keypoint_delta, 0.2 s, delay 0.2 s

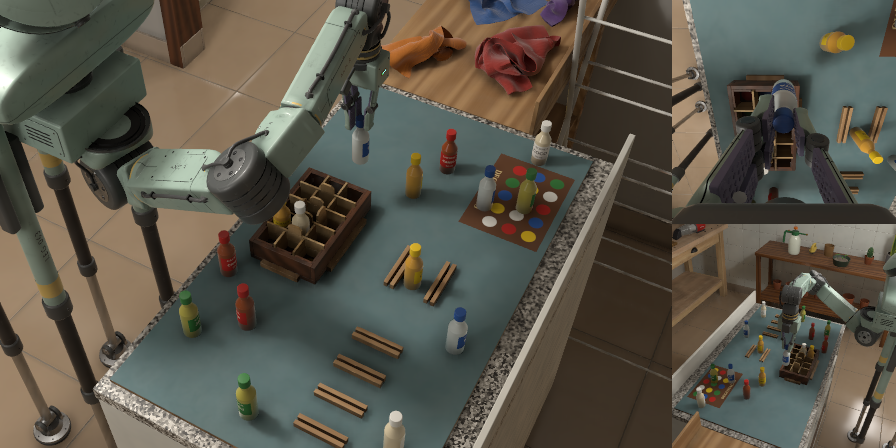R 40 1052 1206, 1 100 1, 87 -1 -49, 18. Base. Camera 1273, 0 74 67, 100 0 0

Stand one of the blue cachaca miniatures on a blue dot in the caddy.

R450514485514500490483500508 B500500500
